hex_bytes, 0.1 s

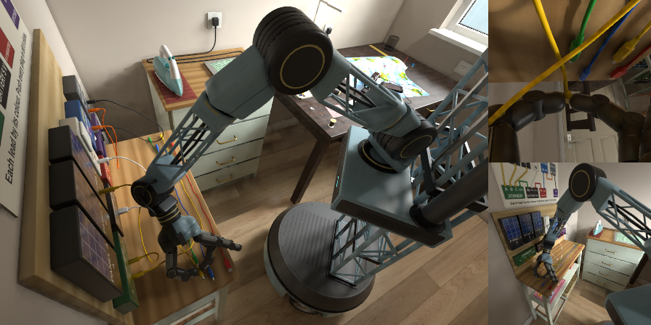R -54 734 218, 48 71 -52, 81 -13 57, 4, tips 0 -17 158, 30 116 164, 0 10 161, -30 123 159. Base. Camera 1519, 8 75 66, 99 -10 0

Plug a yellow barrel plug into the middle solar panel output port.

800800800800800800FFF800800800800800800800800800800800800800800800
